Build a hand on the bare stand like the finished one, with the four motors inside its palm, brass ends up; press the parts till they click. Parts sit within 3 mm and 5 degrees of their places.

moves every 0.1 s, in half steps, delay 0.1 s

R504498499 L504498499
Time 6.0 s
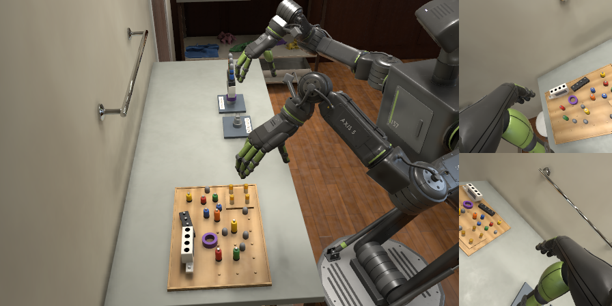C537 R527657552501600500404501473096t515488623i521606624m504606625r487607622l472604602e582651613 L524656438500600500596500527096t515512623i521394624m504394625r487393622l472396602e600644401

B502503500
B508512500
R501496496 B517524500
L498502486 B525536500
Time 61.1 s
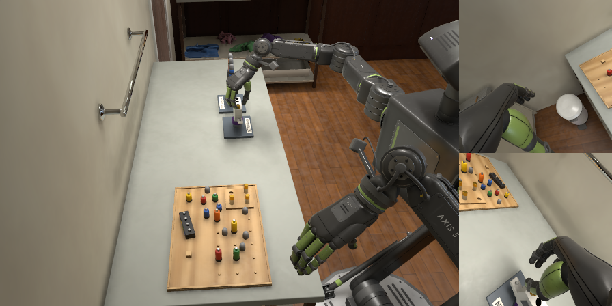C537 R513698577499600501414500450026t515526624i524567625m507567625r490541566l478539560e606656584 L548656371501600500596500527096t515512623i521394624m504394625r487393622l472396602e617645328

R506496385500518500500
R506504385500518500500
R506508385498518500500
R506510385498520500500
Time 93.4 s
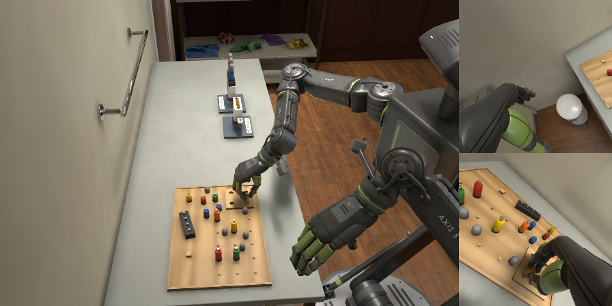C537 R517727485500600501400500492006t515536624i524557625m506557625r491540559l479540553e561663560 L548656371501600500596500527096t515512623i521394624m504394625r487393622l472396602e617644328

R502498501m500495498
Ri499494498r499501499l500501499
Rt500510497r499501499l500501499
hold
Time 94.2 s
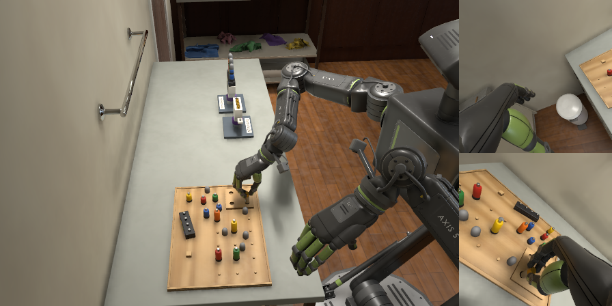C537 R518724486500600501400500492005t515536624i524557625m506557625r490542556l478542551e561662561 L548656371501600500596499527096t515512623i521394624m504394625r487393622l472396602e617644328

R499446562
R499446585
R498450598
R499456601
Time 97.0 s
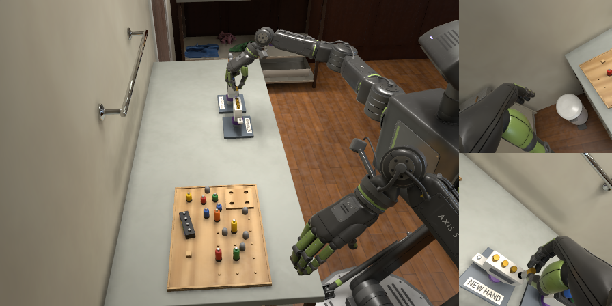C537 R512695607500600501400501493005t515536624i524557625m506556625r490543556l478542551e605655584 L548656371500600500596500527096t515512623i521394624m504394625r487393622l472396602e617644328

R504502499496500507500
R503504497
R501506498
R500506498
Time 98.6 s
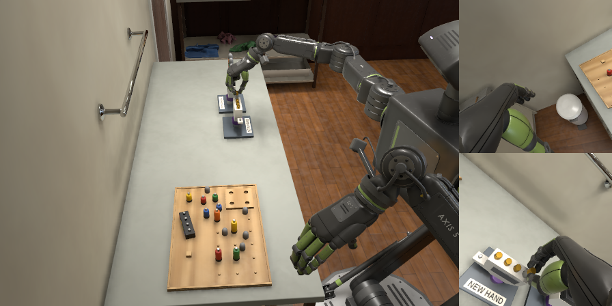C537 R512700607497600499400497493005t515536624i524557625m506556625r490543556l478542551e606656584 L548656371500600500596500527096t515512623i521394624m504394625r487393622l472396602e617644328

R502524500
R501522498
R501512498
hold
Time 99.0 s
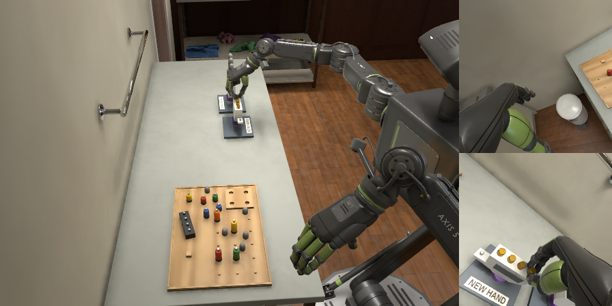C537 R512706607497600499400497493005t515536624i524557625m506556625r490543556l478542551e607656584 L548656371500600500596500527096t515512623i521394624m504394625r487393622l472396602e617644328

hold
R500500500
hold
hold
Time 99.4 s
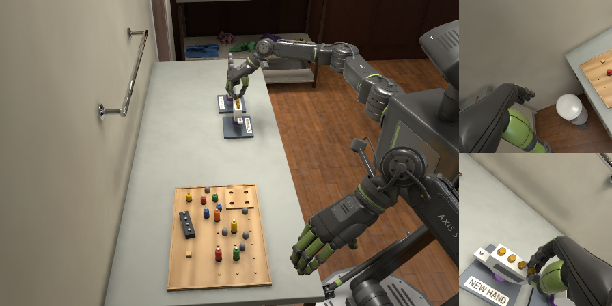C537 R512706608497600499400497493005t516536624i524557625m506556625r490543556l478542551e606656584 L548656371500600500596500527096t515512623i521394624m504394625r487393622l472396602e617644328

Rt500508498i499495498m500497499
Rt500503499i500498499m500499499
Rt500499500i500501500m500501500
Rt500497500i500503500m500503500
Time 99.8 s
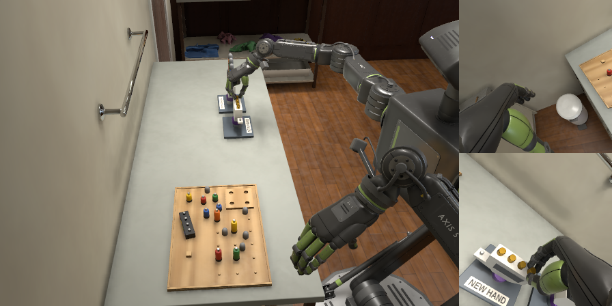C537 R512706608497600499400497493006t516536624i524557625m507557625r490543556l478542551e606656584 L548656371500600500596500527096t515512623i521394624m504394625r487393622l472396602e617644328

Rt500494500i500505500m500505500
Rt499490500i500510500m500510500r500498504l500498504
Rt499489500r500499504l500499503
Rt499495500i500509500m500505500r500498507l501498506
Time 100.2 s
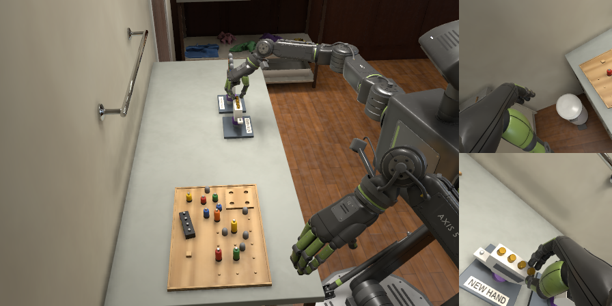C537 R512706608497600499400497493020t515529624i524563625m507564625r490542558l478541552e606656584 L548656372500600500596500527096t515512623i521394624m504394625r487393622l472396602e617644328

Rt500500501i500503500r500499505l500500503
Ri500499500r500500504l500500503
Rr500500502l500500502
Rr500500502
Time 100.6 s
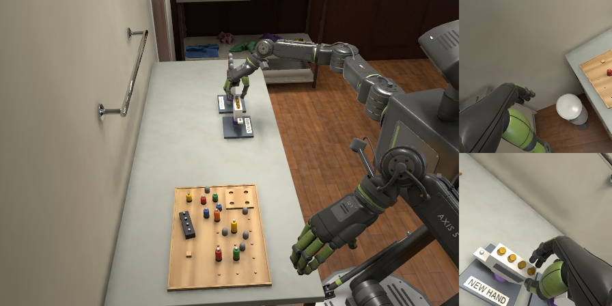C537 R512706608497600499400497493026t515526625i524568625m507567625r490541564l478540557e606656584 L548656372500600500596500527096t515512623i521394624m504394625r487393622l472396602e617644328

Rr500500502
Rr500500502l500500501
hold
hold
Rl501499501
R501496496
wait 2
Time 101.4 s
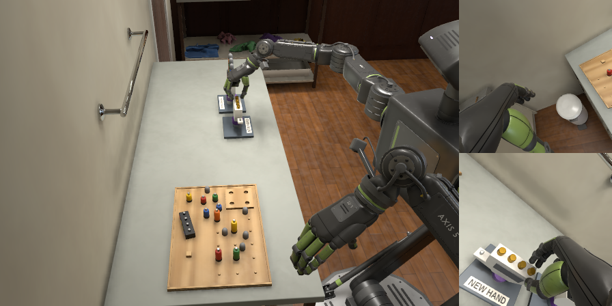C537 R512706607497600499400497493025t515527625i524567625m507567625r490540566l479539559e606656584 L548656371500600500596500527096t515512623i521394624m504394625r487393622l472396602e617644328

hold
R501482496
R499468490500498500500
R496464462500494500500
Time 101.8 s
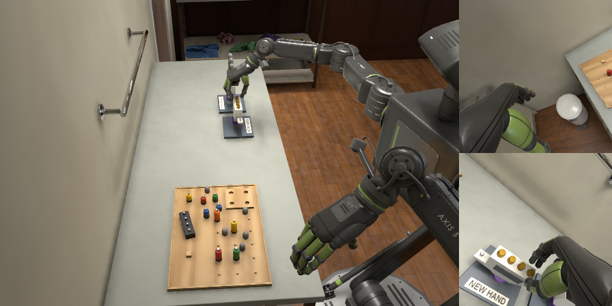C537 R511704607497600499400497493025t515527625i524567625m507567625r490540566l479539560e607656584 L548656372500600500596500527096t515512623i521394624m504394625r487393622l472396602e617644328

R493468432500492500500t500497499i500503500m500503500
R489474408502490500500e508504498
R487484394502488500500e500504500
R485490386500486500500e494502500
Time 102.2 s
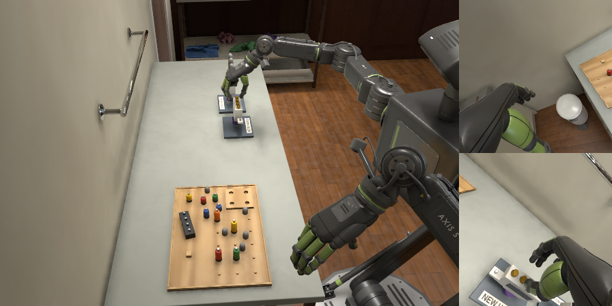C537 R510698592497600500401497486030t515525624i524570625m507570625r490540566l479539560e608656585 L548656371500600500596500527096t515512623i521394624m504394625r487393622l472396602e617645328

R485496386500486498500
R485498386500486498500
R485500386500488500500
R486500388500488500500
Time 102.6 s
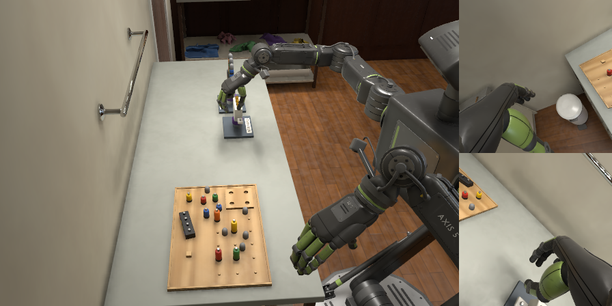C537 R506698567498600500403498476031t515524624i524570625m507570625r490540566l479539560e605656584 L548656371500600500596500527096t515512623i521394624m504394625r487393622l472396602e617645328

R488502388500486500500
R486504388500486500500
R486506388500486500500
R485508386500488498500
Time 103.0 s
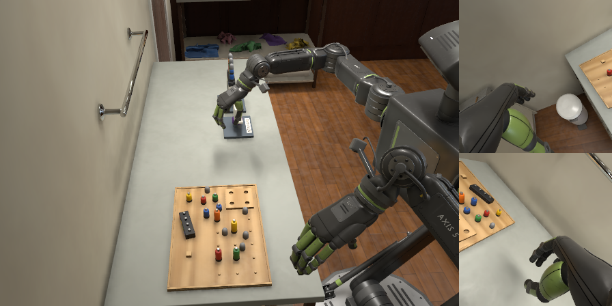C537 R503699544499600500406499467031t515524624i524570625m507570625r490540566l479539560e597655582 L548656371500600500596500527096t515512623i521394624m504394625r487393622l472396602e617644328

R487508386500488500500
R488510388500486500500
R486510390500486500500e432496468
R486512390500486500500e430494462 Le502498500
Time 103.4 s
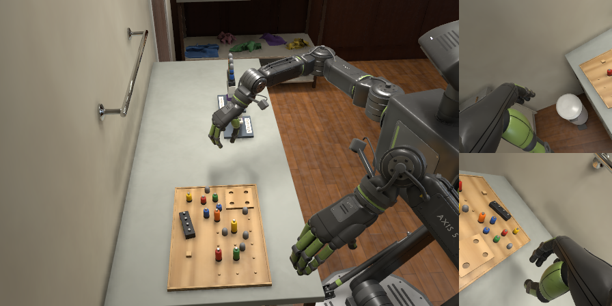C537 R500702517500600500410500457031t515524624i524570625m507570625r490540566l479539560e580655576 L548656371501600500596499527096t515512623i521394624m504394625r487393622l472396602e617644328

R488514389500488500500e429496456
R489516391500488500500
R486516390500488500500
R487522392500488500500
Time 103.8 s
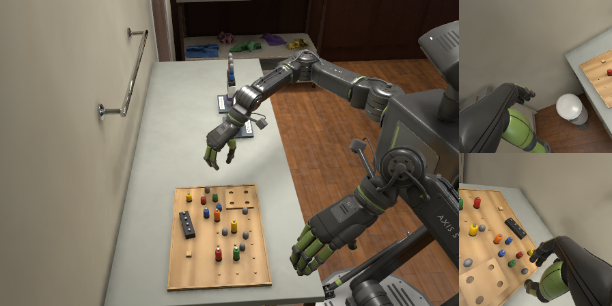C537 R497706493500600501414500449031t515524624i524570625m507570625r490540566l479539560e565655565 L548656371501600500596500527096t515512623i521394624m504394625r487393622l472396602e617644328

R487524392500486502500
R488530398500488502500e442506434
R489534410500490500500
R495538439500492500500
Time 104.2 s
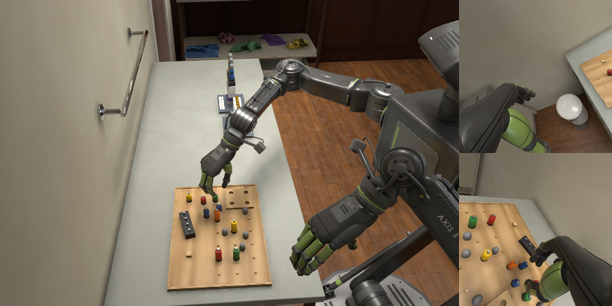C537 R494712473500600501419501442031t515524624i524570625m507570625r490540566l479539560e555656554 L548656371501600500596500527096t515512623i521394624m504394625r487393622l472396602e617644328

R498540469
R500524492
hold
hold
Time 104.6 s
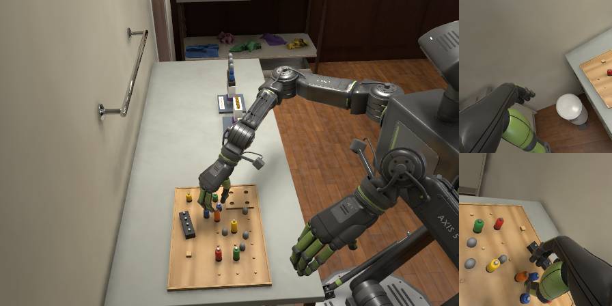C537 R493719467500600501420501440031t515524624i524570625m507570625r490540566l479539560e550659547 L548656371500600500596500527096t515512623i521394624m504394625r487393622l472396602e617644328

hold
R502498500
hold
R502504501
R500514502
R499524502
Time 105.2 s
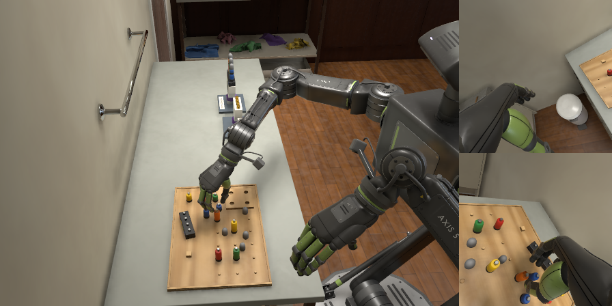C537 R494719467500600501420501440031t515524624i524570625m507570625r490540566l479539560e550659547 L548656371500600500596500527096t515512623i521394624m504394625r487393622l472396602e617644328

R500530502
R502530501
R502524501
R502516501
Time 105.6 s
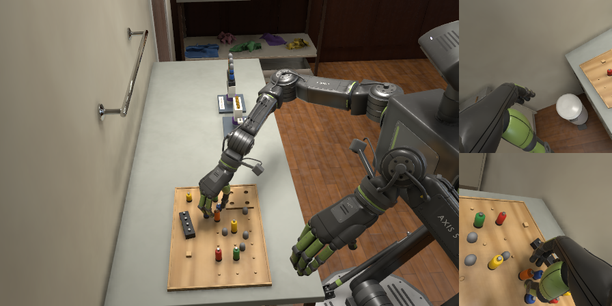C537 R493725467500600501420501440031t515524624i524570625m507570625r490540566l479539560e550662547 L548656371501600500596499527096t515512623i521394624m504394625r487393622l472396602e617644328

R502508500
hold
R500500500
Rt500504500i500495500m500496500
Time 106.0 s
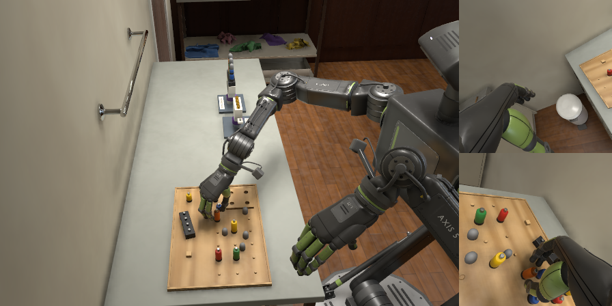C537 R493728467500600501420501440031t515524624i524570625m507570625r490540566l479539560e550663547 L548656371500600500596500527096t515512623i521394624m504394625r487393622l472396602e617644328

hold
Rt500504500i500495500m500496500
Rt500504500i500495500m500496500
Ri500495500m500496500
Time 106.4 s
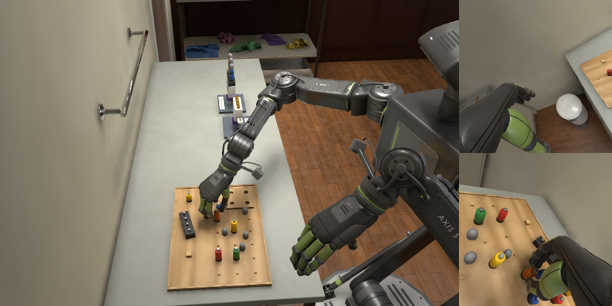C537 R493728467500600501420501440023t515527624i524565625m507566625r490540566l479539560e550663547 L548656371500600500596500527096t515512623i521394624m504394625r487393622l472396602e617644328

Rt500503500i500495500m500496500
Rt500503500i500495500m500496500
Rt500503500i500495500m500496500
Rt500499500i500494500m500496500
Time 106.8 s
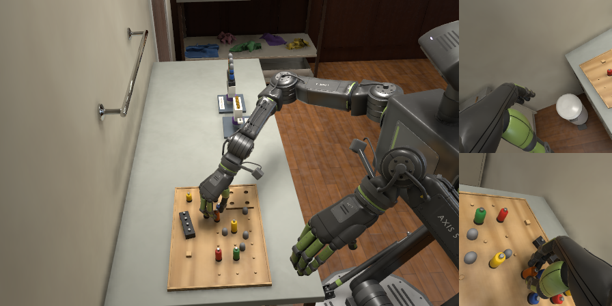C537 R493728467500600501420501440015t515531624i524560626m507562625r490540566l479539560e550663547 L548656371500600500596500527096t515512623i521394624m504394625r487393622l472396602e617644328

Ri499500499m500496500
Ri499501499m500495500
Rm500495500
Rt500506499i500495499m500499499r500500499
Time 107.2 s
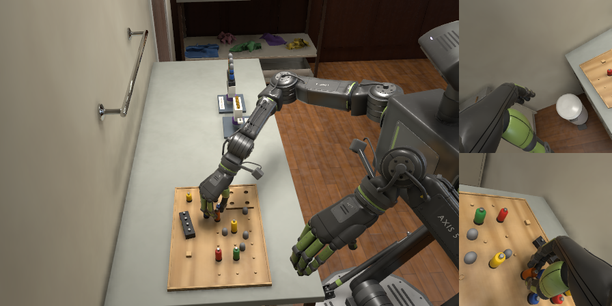C537 R493728467500600501420501440014t515529624i524558625m507557625r490540566l479539560e550663547 L548656371500600500596500527096t515512623i521394624m504394625r487393622l472396602e617644328

Rt501515496i499491498m499496497r500500497l500500498
Rt502522493i498488497m499493495
Rt502519494i498491497r500500497l501500497
Rt502514496i498492497m500494497r500500497l501501497
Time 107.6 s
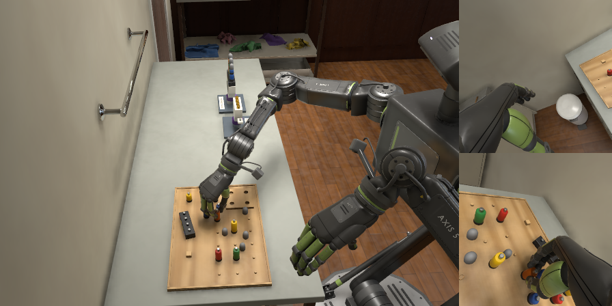C537 R493728467500600501420501440010t515531624i524556625m506557625r490540564l479539558e550663547 L548656371501600500596500527096t515512623i521394624m504394625r487393622l472396602e617644328

Rr500500497
Rr500500497l500500498
Rr500500497l500500498
hold
Rr500501497l500501498
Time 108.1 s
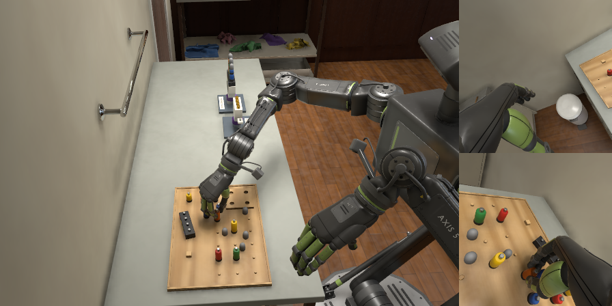C537 R493728467500600501420501440010t515531624i524556625m507557624r490540560l479540554e550663547 L548656371500600500596500527096t515512623i521394624m504394625r487393622l472396602e617644328

hold
R502498501
R503498503m499495498r499501499l500501498
hold
hold
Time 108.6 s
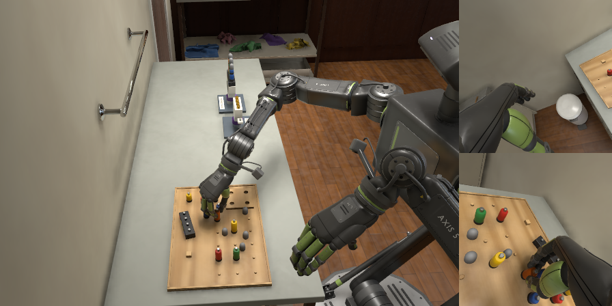C537 R493728467500600501420501440010t515531624i524556625m506557625r490542557l478541552e550663547 L548656371501600500596499527096t515512623i521394624m504394625r487393622l472396602e617644328

Rr500501499
hold
R502490501
R503476503
R505458513
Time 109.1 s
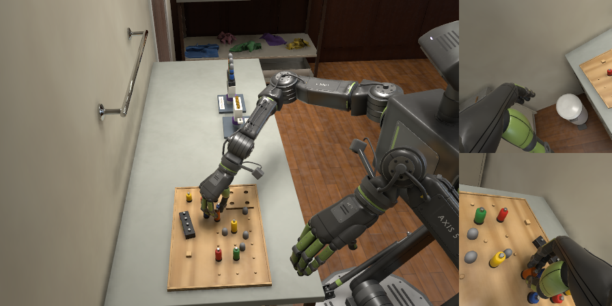C537 R493728467500600501420501440010t515531624i524556625m506557625r490542556l478541551e550663547 L548656371501600500596499527096t515512623i521394624m504394625r487393622l472396602e617644328

R507442529500502500500
R511436551500504500500e527468543
R514438573500506500500e542466558
R518446588500508500500
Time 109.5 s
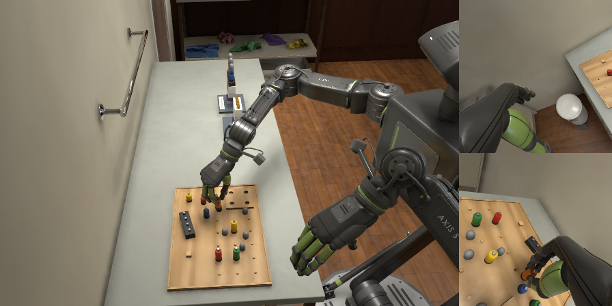C537 R494717474500600501419500441010t515532624i524556625m506557625r490542556l478541551e554658553 L548656371501600500596499527096t515512623i521394624m504394625r487393622l472396602e617644328

R520454596500508500500t500513496
R521460598500508500500i498491497
R521466598500508500500
R521470600500506500500i498492497
